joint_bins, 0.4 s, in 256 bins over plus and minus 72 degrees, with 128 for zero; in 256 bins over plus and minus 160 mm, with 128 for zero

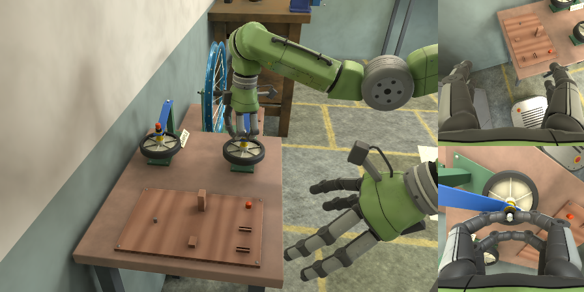R joints 9 -17 68 57 50 -131 -80, 498 -253 855, 7 4 -100, -48 88 0, 11, tips 19 -14 130, 18 12 130, -18 6 128, -18 -6 128. L joints -14 -68 37 141 22 -77 108, 341 134 957, 69 -17 -70, -28 -96 -5, 126, tips 18 74 147, 18 -74 147, -18 -74 147, -18 74 147. Torso joints 702. Base. Camera 420 490 1333, 14 -82 -56, -99 -17 -1

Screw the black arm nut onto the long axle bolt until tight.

128 127 132 124 120 133 189 17 128 122 131 128 138 133 128 133 131 128 123 131 128 128 128 128 128 128 128 255 128 128 128 128 128 128 128 128 128 128 128 128 129 128 128 128
